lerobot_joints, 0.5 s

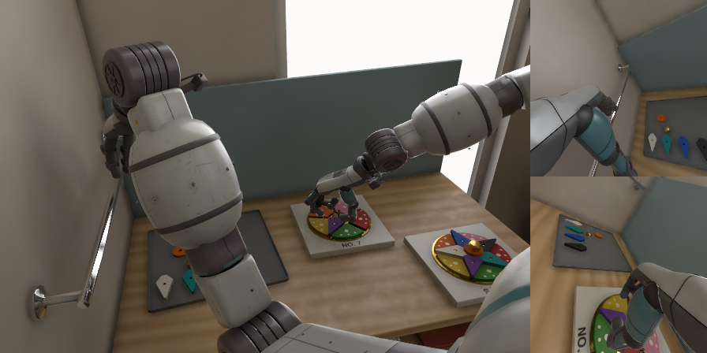R joints 96 76 -117 114 46 -31 45, 582 -378 71, 3 1 -100, 95 30 3, 26, tips 24 25 133, 25 89 135, 9 54 93. L joints 54 -10 -6 106 -10 -115 3, 722 70 362, 0 0 -100, -100 0 0, 119, tips 21 14 152, 30 -130 154, 6 -130 154. Torso joints 562. Base. Camera 104 377 723, 60 -63 -50, -74 -67 -5
{"right_j1.pos": 95.6, "right_j2.pos": 76.0, "right_j3.pos": -116.6, "right_j4.pos": 114.2, "right_j5.pos": 46.5, "right_j6.pos": -30.9, "right_j7.pos": 45.4, "right_grip.pos": 22, "right_thumb_x.pos": 24.0, "right_thumb_y.pos": 25.4, "right_thumb_z.pos": 133.5, "right_index_x.pos": 24.9, "right_index_y.pos": 88.7, "right_index_z.pos": 135.0, "right_middle_x.pos": 8.8, "right_middle_y.pos": 54.1, "right_middle_z.pos": 92.7, "left_j1.pos": 53.9, "left_j2.pos": -10.4, "left_j3.pos": -6.1, "left_j4.pos": 105.8, "left_j5.pos": -10.3, "left_j6.pos": -115.0, "left_j7.pos": 3.3, "left_grip.pos": 100, "left_thumb_x.pos": 21.4, "left_thumb_y.pos": 13.5, "left_thumb_z.pos": 151.9, "left_index_x.pos": 29.9, "left_index_y.pos": -129.6, "left_index_z.pos": 153.6, "left_middle_x.pos": 5.8, "left_middle_y.pos": -130.1, "left_middle_z.pos": 154.5, "t1.pos": 561.9, "forward.pos": 0.0, "left.pos": 0.0, "turn_left.pos": 0.0}

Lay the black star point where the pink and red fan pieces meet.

{"right_j1.pos": 100.4, "right_j2.pos": 60.2, "right_j3.pos": -120.8, "right_j4.pos": 108.3, "right_j5.pos": 62.4, "right_j6.pos": -25.2, "right_j7.pos": 26.7, "right_grip.pos": 20, "right_thumb_x.pos": 24.0, "right_thumb_y.pos": 26.8, "right_thumb_z.pos": 133.4, "right_index_x.pos": 24.8, "right_index_y.pos": 88.5, "right_index_z.pos": 134.9, "right_middle_x.pos": 8.8, "right_middle_y.pos": 54.1, "right_middle_z.pos": 92.8, "left_j1.pos": 54.0, "left_j2.pos": -10.4, "left_j3.pos": -6.2, "left_j4.pos": 106.1, "left_j5.pos": -10.3, "left_j6.pos": -115.2, "left_j7.pos": 3.3, "left_grip.pos": 100, "left_thumb_x.pos": 21.4, "left_thumb_y.pos": 13.5, "left_thumb_z.pos": 151.9, "left_index_x.pos": 30.0, "left_index_y.pos": -129.6, "left_index_z.pos": 153.6, "left_middle_x.pos": 5.8, "left_middle_y.pos": -130.1, "left_middle_z.pos": 154.5, "t1.pos": 561.0, "forward.pos": -0.1, "left.pos": 0.2, "turn_left.pos": 0.0}
